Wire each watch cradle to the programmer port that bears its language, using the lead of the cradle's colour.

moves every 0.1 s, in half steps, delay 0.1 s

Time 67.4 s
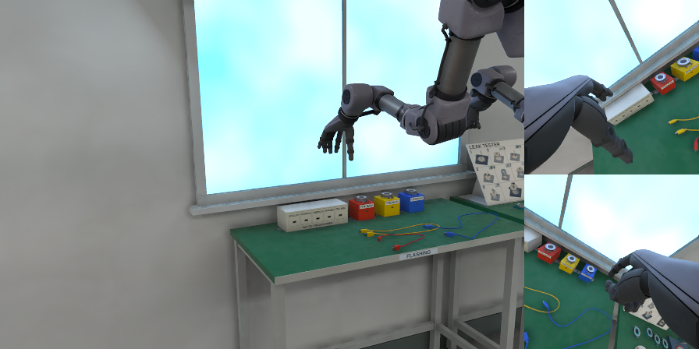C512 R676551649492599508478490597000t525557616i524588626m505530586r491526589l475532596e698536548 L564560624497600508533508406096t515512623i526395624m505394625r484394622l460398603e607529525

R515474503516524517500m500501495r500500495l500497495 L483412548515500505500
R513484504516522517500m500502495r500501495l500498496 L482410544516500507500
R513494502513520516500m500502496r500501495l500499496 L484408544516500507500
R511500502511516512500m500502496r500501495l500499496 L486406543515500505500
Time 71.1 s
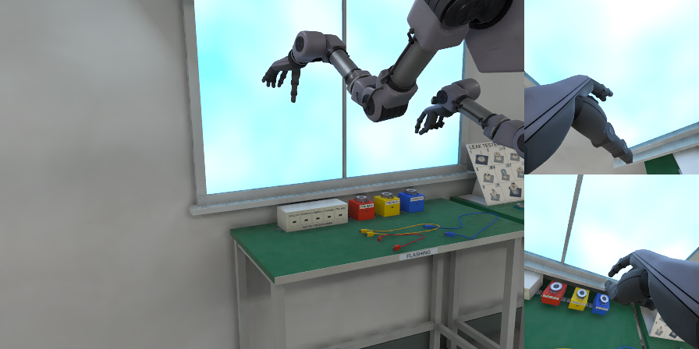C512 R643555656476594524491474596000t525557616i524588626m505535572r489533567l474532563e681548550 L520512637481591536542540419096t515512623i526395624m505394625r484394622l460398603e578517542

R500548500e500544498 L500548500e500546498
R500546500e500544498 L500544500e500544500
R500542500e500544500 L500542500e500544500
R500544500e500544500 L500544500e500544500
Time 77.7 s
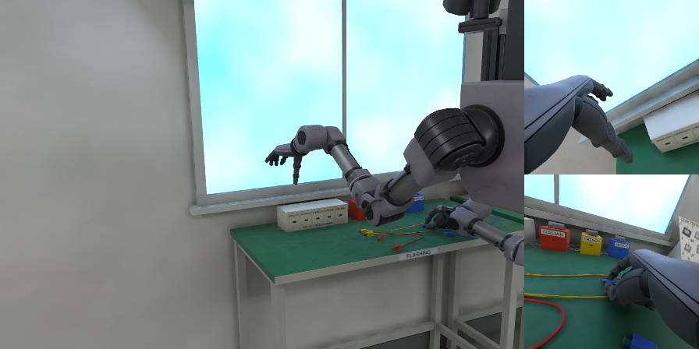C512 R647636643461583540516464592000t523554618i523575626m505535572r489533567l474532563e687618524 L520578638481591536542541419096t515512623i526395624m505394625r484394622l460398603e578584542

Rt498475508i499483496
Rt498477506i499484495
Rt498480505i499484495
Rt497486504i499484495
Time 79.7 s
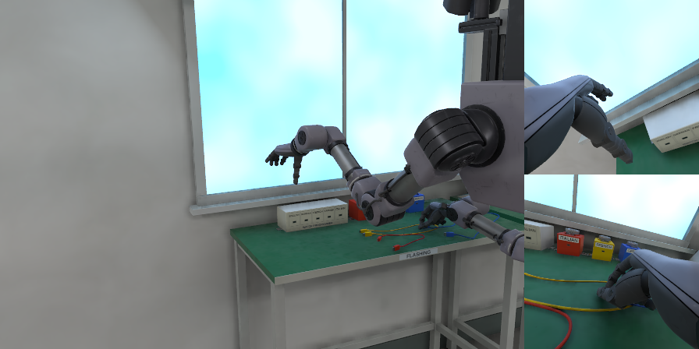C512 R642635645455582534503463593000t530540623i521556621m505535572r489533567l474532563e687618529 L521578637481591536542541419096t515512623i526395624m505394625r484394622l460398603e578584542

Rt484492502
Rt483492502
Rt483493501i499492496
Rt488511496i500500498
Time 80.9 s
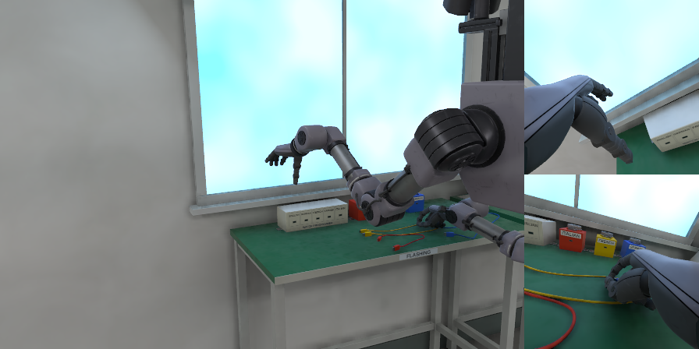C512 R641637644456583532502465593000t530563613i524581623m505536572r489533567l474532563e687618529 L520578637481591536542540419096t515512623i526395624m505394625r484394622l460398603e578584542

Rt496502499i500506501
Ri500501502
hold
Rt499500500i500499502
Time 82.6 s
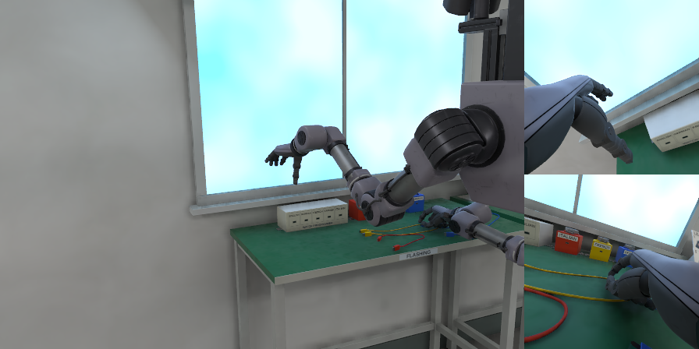C512 R644636645459580543502453588000t526565612i524588625m505536572r489533567l474532563e689618526 L520578637481591536542540419096t515512623i526395624m505394625r484394622l460398603e578584542

R522468495490508499500
R534474492482514499500
R544480490476518499500
R540488490478516499500
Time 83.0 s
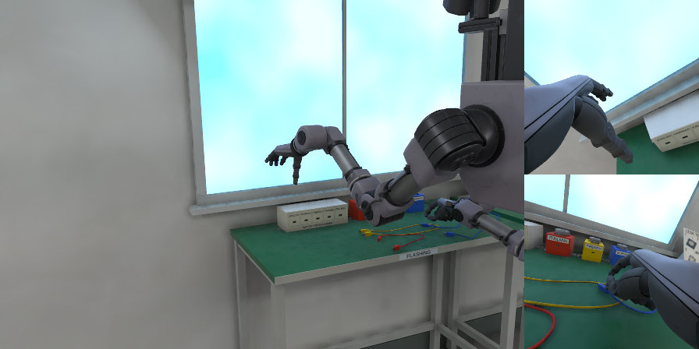C512 R649631643462584539508462592000t526565612i524588625m505536572r489533567l474532563e691618527 L520578637481591536542540419096t515512623i526395624m505394625r484394622l460398603e578584542

R532490492482514499500
R516496495490508501500
R506498498
hold
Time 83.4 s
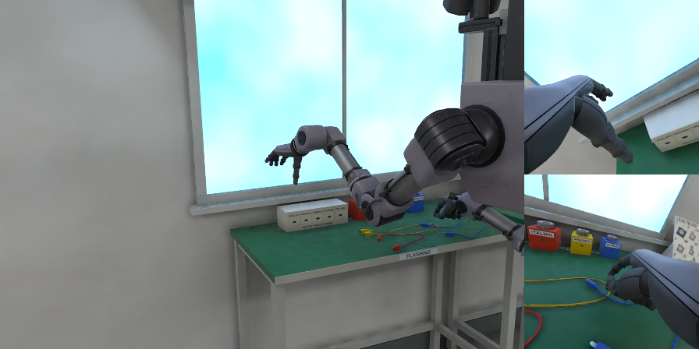C512 R655629642464588532516472595000t526565612i524588625m505536572r489533567l474532563e694618529 L520578637481591536542540419096t515512623i526395624m505394625r484394622l460398603e578584542

hold
Rt500504496
Rt498490505
Rt499490505
Rt499491505
hold
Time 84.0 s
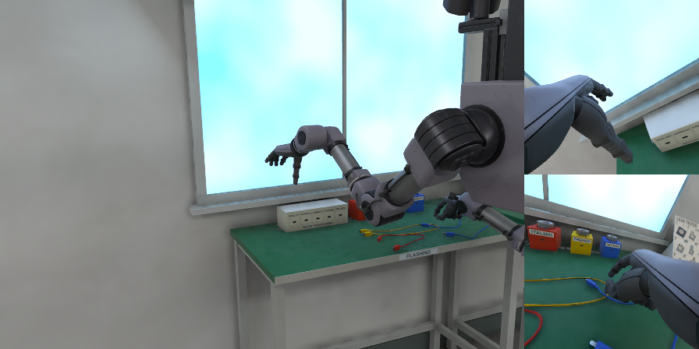C512 R655629641464588532516472595000t525558615i524588625m505536572r489533567l474532563e694618529 L520578637481591536542540419096t515512623i526395624m505394625r484394622l460398603e578584542

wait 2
Rt500499501
Rt500497502
hold
Rt500498502
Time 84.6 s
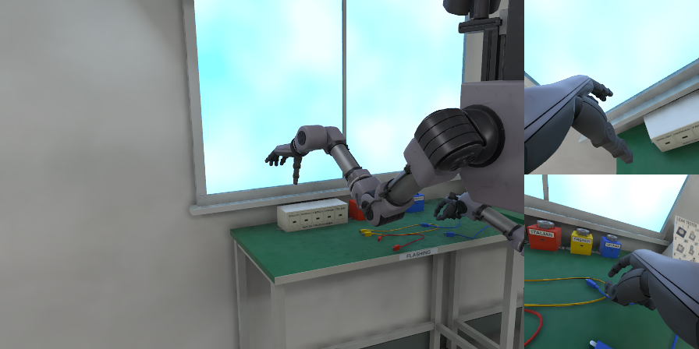C512 R655629641464588532516472595000t524554618i524588625m505536572r489533567l474532563e694618529 L520578637481591536542540419096t515512623i526395624m505394625r484394622l460398603e578584542

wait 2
R496504502502506498500
R490508503508514498500
R480512501512524497500
R474514499516530495500
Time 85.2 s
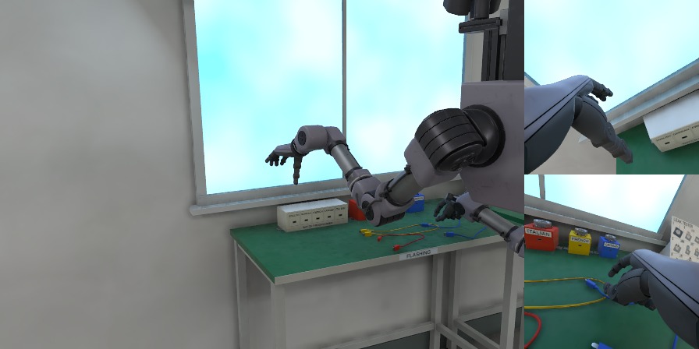C512 R655630642467587536520469593000t524554619i524588625m505536572r489533567l474532563e690618527 L521579637481591536542540419096t515512623i526395624m505394625r484394622l460398603e578584542

R472516502518534495500
R472516503518532495500
R476520503516526495500
R482522503512516497500
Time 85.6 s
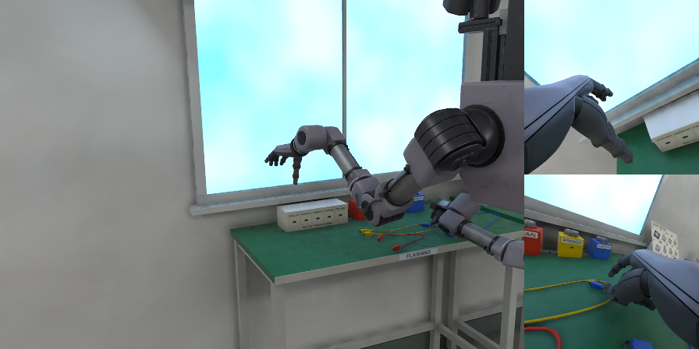C512 R650633643479583552539459582000t524554619i524588625m505536572r489533567l474532563e677617522 L520578637481591536542540419096t515512623i526395624m505394625r484394622l460398603e578584542

R490522505506508500500
R498518508
R500510508
R502506506t499498501
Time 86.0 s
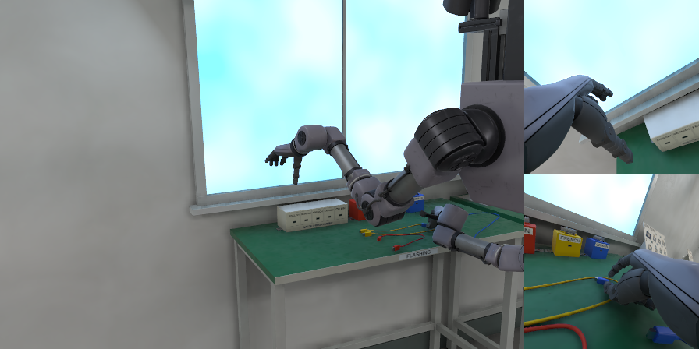C512 R647637644485580557545454577000t525555618i524588625m505536572r489533567l474532563e675617523 L520578637481591536542540419096t515512623i526395624m505394625r484394622l460398603e578584542

R502506502t497495502
Rt496492503
Rt496490504
Rt496487505
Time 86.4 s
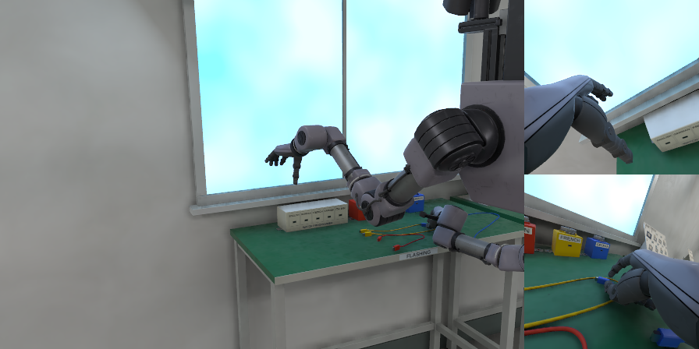C512 R647637645484580558544453576000t524556617i524588625m505536572r489533567l474532563e675617524 L520578637481591536542540419096t515512623i526395624m505394625r484394622l460398603e578584542

Rt498496502i499493500
Rt499501501i499487501
Rt500502500i499488501
Rt500502500i498483498
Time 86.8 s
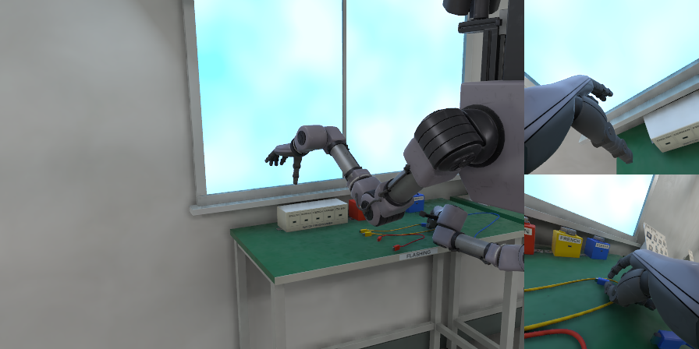C512 R647637645484580558544453576000t524555617i524582626m505536572r489533567l474532563e675617524 L520578637481591536542541419096t515512623i526395624m505394625r484394622l460398603e578584542

Ri498483497
Rt501499500i499483496
Ri499483496
Rt501500499i499484495
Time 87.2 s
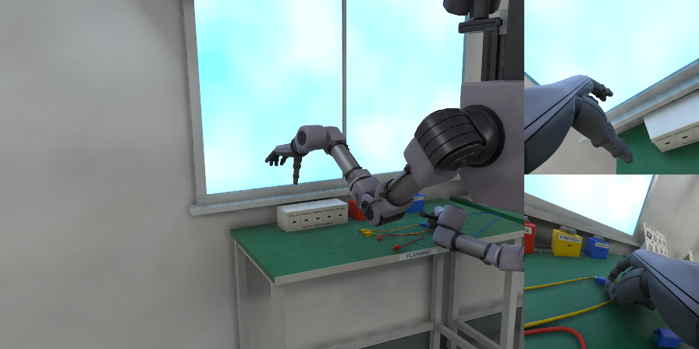C512 R647637645485580558544453576000t524557617i523571626m505536572r489533567l474532563e675617524 L520578637481591536542540419096t515512623i526395624m505394625r484394622l460398603e578584542

Ri499484495
Rt499503498i499484495
Rt498505498i499484495
Rt497506499
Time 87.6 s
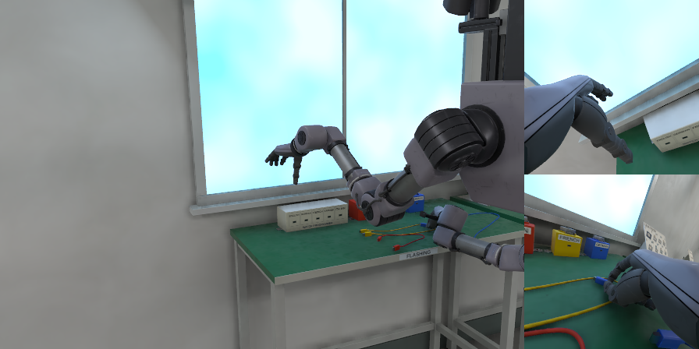C512 R647637645485580558545453576000t525555617i522568625m505536572r489533567l474532563e675617524 L520578637481591536542541419096t515512623i526395624m505394625r484394622l460398603e578584542

Rt497507499
R500504498
R502500498
R502492500
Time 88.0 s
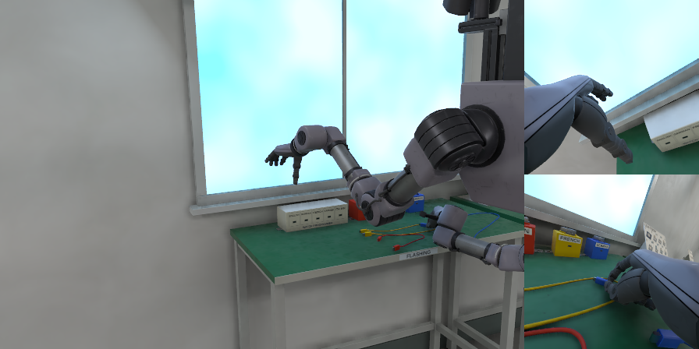C512 R647637645485580558544453576000t524556618i522569625m505536572r489533567l474532563e675617524 L520578637481591536542540419096t515512623i526395624m505394625r484394622l460398603e578584542

R502480500
R500470500
R500472498t504505497
R500478500t504506497
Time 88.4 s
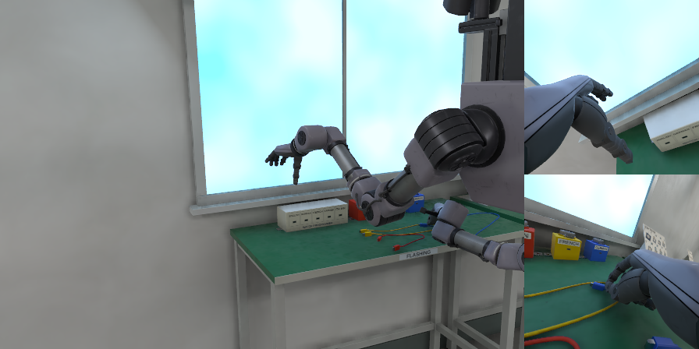C512 R647633645485580557544454577000t522556619i522563624m505536572r489533567l474532563e674617524 L520579637481591536542540419096t515512623i526395624m505394625r484394622l460398603e578584542

R500488500t503506497i499489496
hold
hold
hold
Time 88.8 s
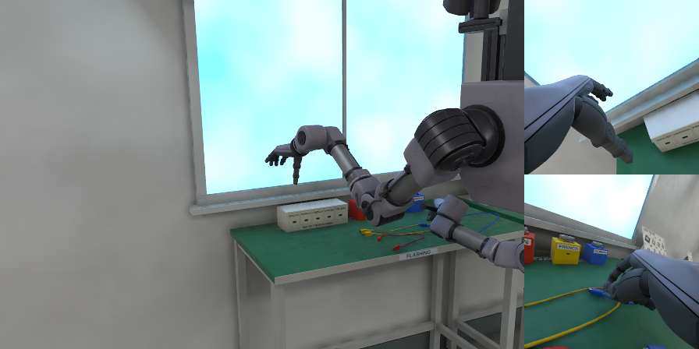C512 R647630645485581557544454577000t524555619i522564624m505536572r489533567l474532563e673617524 L520578637481591536542540419096t515512623i526395624m505394625r484394622l460398603e578584542

Rt500498500i501514502
Ri501516503
Rt500498500i501516502
Ri501514500
hold
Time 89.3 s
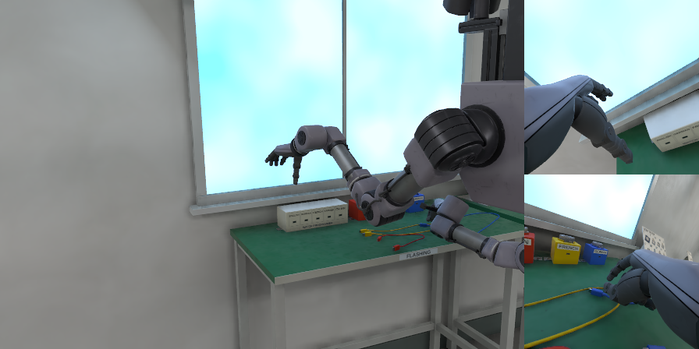C512 R647631645485581557544454577000t524554619i523580626m505536572r489533567l474532563e673617524 L520578637481591536542540419096t515512623i526395624m505394625r484394622l460398603e578584542

hold
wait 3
Rt500504498
hold
hold
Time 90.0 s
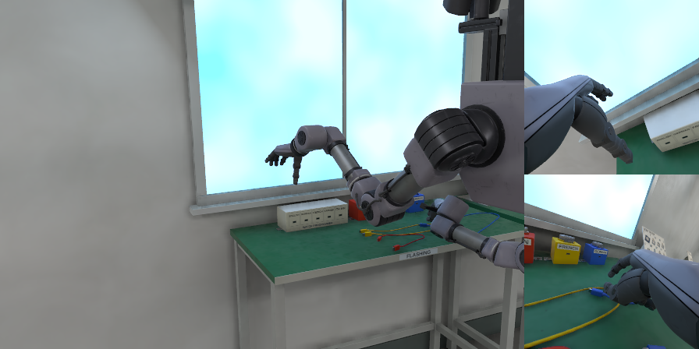C512 R647631645485581557544454577000t524555618i524587626m505536572r489533567l474532563e673617524 L520578637481591536542540419096t515512623i526395624m505394625r484394622l460398603e578584542

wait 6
R498508498500494500500
R496516494500490500500
R496526494500488500500
R496532496500490500500
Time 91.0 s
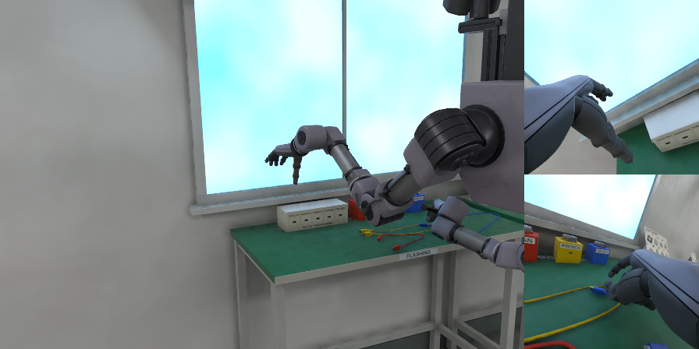C512 R647632644483581557542454578000t524557617i524587626m505536572r489533567l474532563e674617523 L520578637481591536542540419096t515512623i526395624m505394625r484394622l460398603e578584542

R496526502500494500500
R498516506
R500508506
R500506504
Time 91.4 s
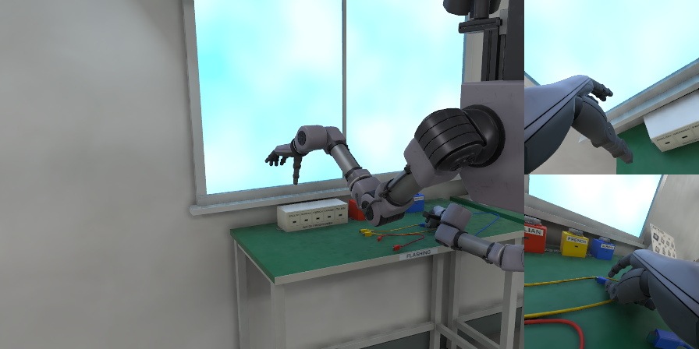C512 R646637644480581556538454580000t524557617i524587626m505536572r489533567l474532563e677617523 L520578637481591536542540419096t515512623i526395624m505394625r484394622l460398603e578584542

Rt501499500
Rt501498500
Rt501496501
Rt500495502
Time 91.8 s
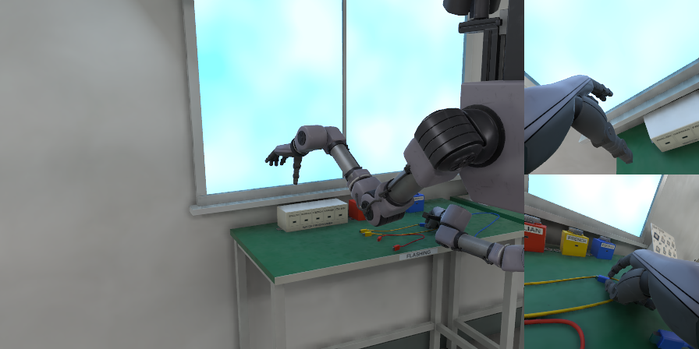C512 R646638645480580556538454580000t525558616i524587626m505536572r489533567l474532563e677617523 L520578637481591536542540419096t515512623i526395624m505394625r484394622l460398603e578584542

Rt499495503
R502502502t498495503
Rt497496502
R504504502t497498501
Rt497499500
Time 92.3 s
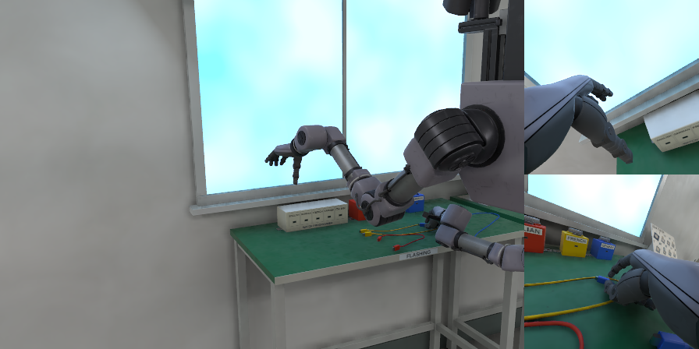C512 R646638645480580556538454580000t525557616i524587626m505536572r489533567l474532563e677617524 L520578637481591536542540419096t515512623i526395624m505394625r484394622l460398603e578584542

Rt497499501
Rt498499502
Rt500498503i499493500
Rt502497503i499486500
Rt504497502
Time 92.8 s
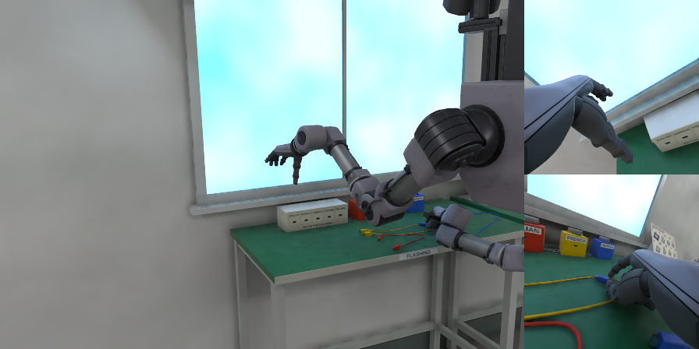C512 R646638645480580556538454580000t523559616i524586626m505536572r489533567l474532563e677618524 L520578637481591536542540419096t515512623i526395624m505394625r484394622l460398603e578584542

Rt504497501i498483498
R498502500t503497501i499483497
Rt501496501i499483496
Rt497497500i499484496
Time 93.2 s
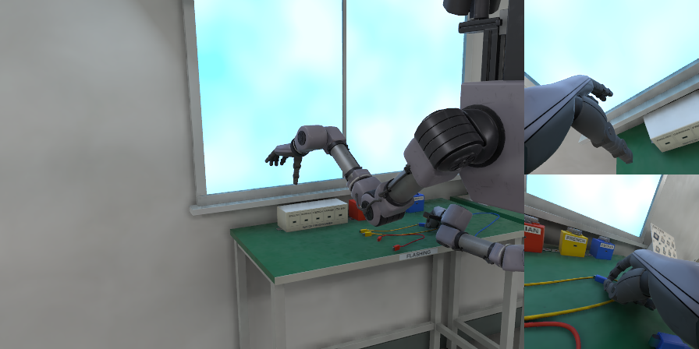C512 R647638646480580556538454580000t527557617i523571626m505536572r489533567l474532563e678618524 L520578637481591536542540419096t515512623i526395624m505394625r484394622l460398603e578584542

Rt494500499i499484495
Rt492503498i499484495
Rt492506497i499484495
Rt493508498
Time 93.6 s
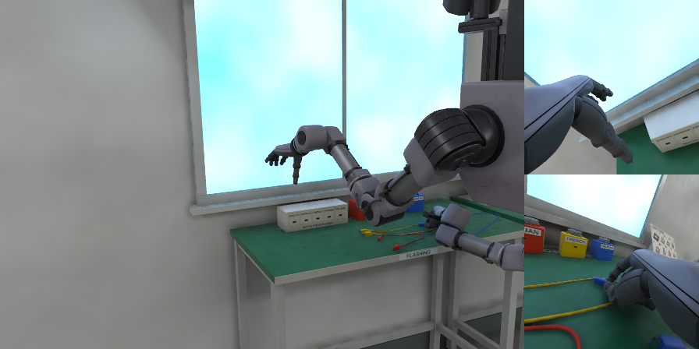C512 R646637646480580556538453580000t524554617i522567625m505536572r489533567l474532563e677617524 L520578637481591536542541419096t515512623i526395624m505394625r484394622l460398603e578584542

Rt496511497
Rt500514495
hold
hold
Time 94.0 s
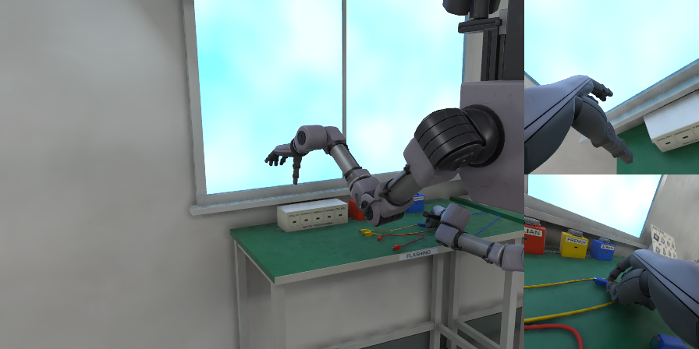C512 R646637645480580556538453580000t521558617i522570625m505536573r489533567l474532563e677617524 L520578637481591536542540419096t515512623i526395624m505394625r484394622l460398603e578584542

R500502500
R500500498
R500494498
R500488500
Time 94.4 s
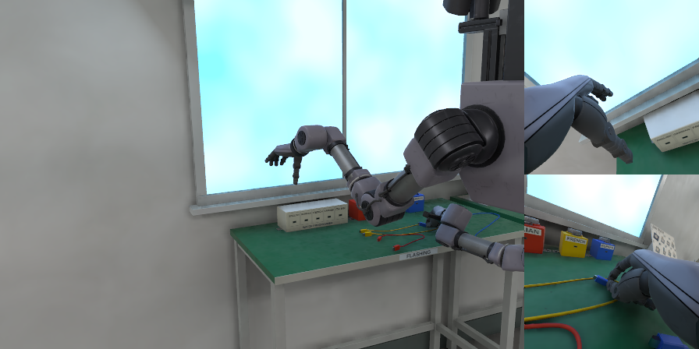C512 R646637645480580556538454580000t521560617i523570626m505536572r489533567l474532563e677618524 L520578637481591536542540419096t515512623i526395624m505394625r484394622l460398603e578584542

R500480500
R500474500
R500474500
R500478500t508508495
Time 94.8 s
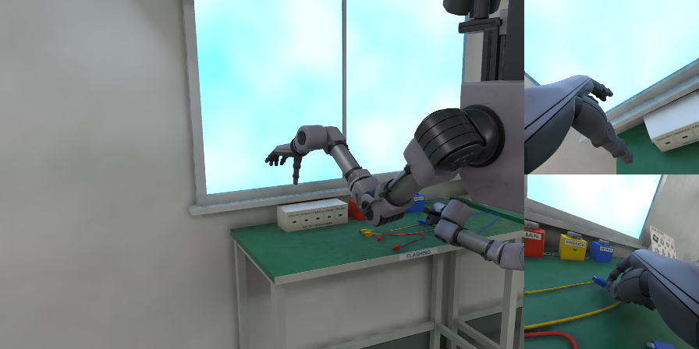C512 R646634645480581556538454580000t520559618i522564624m505536572r489533567l474532563e676617524 L520578637481591536542540419096t515512623i526395624m505394625r484394622l460398603e578584542

R500486500t507508495
Rt505508495
R500500500
hold
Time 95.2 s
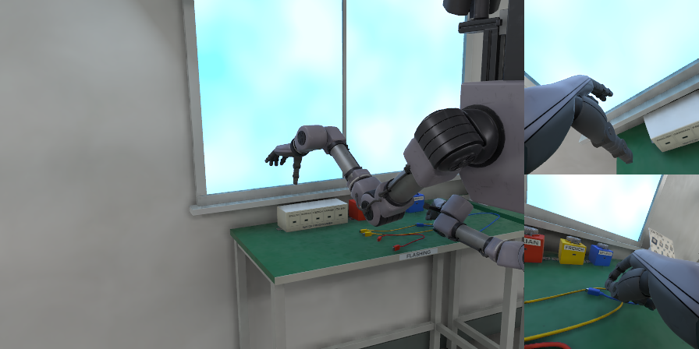C512 R646630645480581556538454580000t524559618i522565625m505536572r489533567l474532563e675617524 L520578637481591536542540419096t515512623i526395624m505394625r484394622l460398603e578584542

R498502500
R488504501
R476510501
R472514502
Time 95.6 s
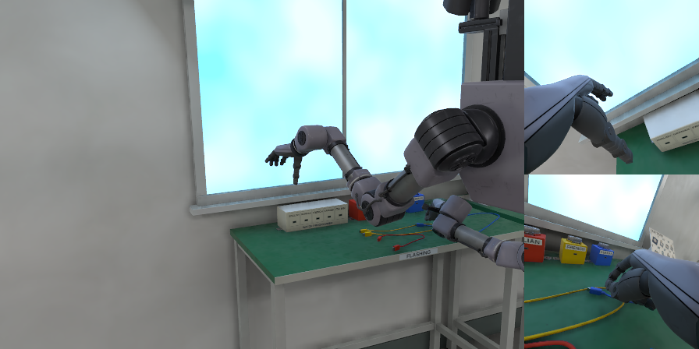C512 R645631645480581556538454580000t523559618i522565625m505536572r489533567l474532563e674617524 L521579637481591536542540419096t515512623i526395624m505394625r484394622l460398603e578584542

R476514501
R484512501
R492510500
hold
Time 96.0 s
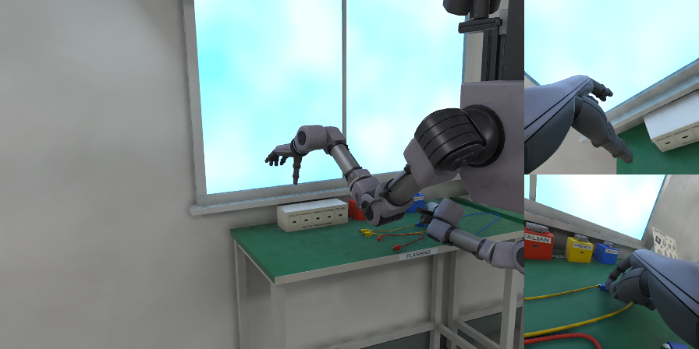C512 R641634646480581556538454580000t523559618i522565625m505536572r489533567l474532563e671616524 L520578637481591536542540419096t515512623i526395624m505394625r484394622l460398603e578584542

R500504498
hold
hold
hold
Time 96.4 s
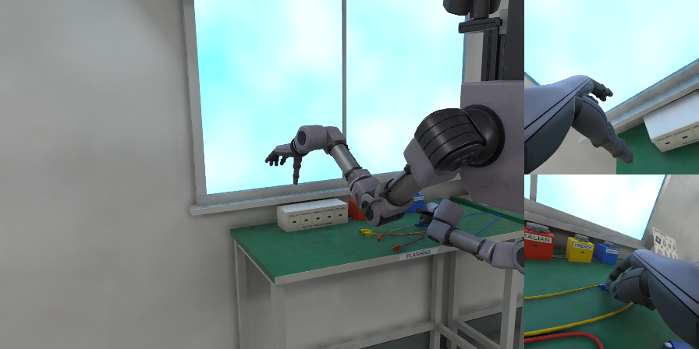C512 R640634646480580556538454580000t523559617i522566625m505536572r489533567l474532563e671616524 L520578637481591536542540419096t515512623i526395624m505394625r484394622l460398603e578584542

R502502500500490500500
R506500500500480500500
R510500501500470500500
R510498501498466500500
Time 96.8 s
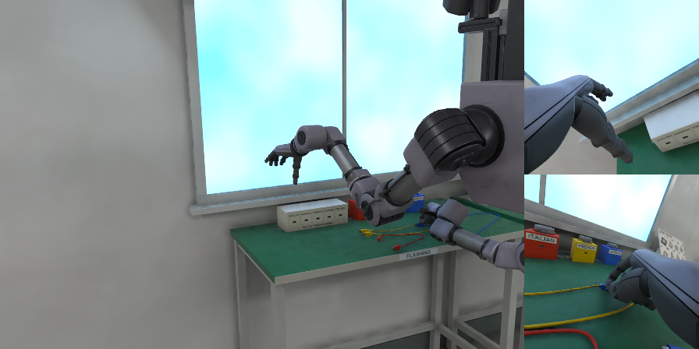C512 R641634645475580554531453583000t523559617i522566625m505536572r489533567l474532563e673617524 L520578637481591536542540419096t515512623i526395624m505394625r484394622l460398603e578584542

R508498502500468500500
R506500502500476500500
R502504502500486500500
R502506500
